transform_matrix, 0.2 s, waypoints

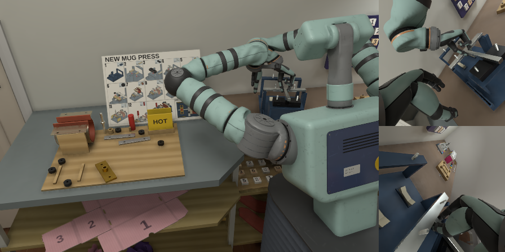R 528 -119 118, -22 9 -97, -39 -92 0, 0, tips 14 30 105, 13 48 105, 5 38 53. L 495 46 174, 0 0 -100, -89 46 0, 48, tips 13 -9 105, 17 -70 106, 3 -70 105. Base. Camera -452 591 688, 81 -23 -54, -29 -96 -3
right matrix: 0.895 -0.388 -0.220 0.528 -0.377 -0.922 0.092 -0.119 -0.239 0.001 -0.971 0.118; gripper: 0.000; thumb: 0.014 0.030 0.105; index: 0.013 0.048 0.105; middle: 0.005 0.038 0.053
left matrix: -0.461 -0.888 0.001 0.495 -0.888 0.461 0.005 0.046 -0.005 0.001 -1.000 0.174; gripper: 0.048; thumb: 0.013 -0.009 0.105; index: 0.017 -0.070 0.106; middle: 0.003 -0.070 0.105
base: 0.000 0.000 0.000

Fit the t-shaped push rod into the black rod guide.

right matrix: 0.897 -0.385 -0.216 0.523 -0.374 -0.923 0.093 -0.116 -0.235 -0.002 -0.972 0.117; thumb: 0.015 0.054 0.094; index: 0.018 0.025 0.093; middle: 0.005 0.038 0.052
left gripper: 0.049
